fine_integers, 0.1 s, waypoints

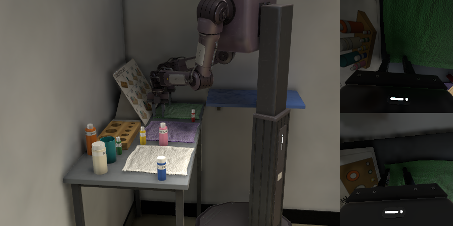R 576 -98 16, 3 -4 -100, -87 -48 0, 36. L 481 87 16, 0 0 -100, -87 -48 0, 35. Base. Camera -766 1599 688, 58 -75 -32, -80 -61 -2
57552,-9818,1632,26852,-15827,673,3583,48114,8690,1584,-27032,15924,19,3491,0,0,0

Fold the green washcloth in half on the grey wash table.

57517,-9889,1450,26858,-15831,755,3312,48127,8742,1467,-27044,15983,-117,3416,22,-18,-3
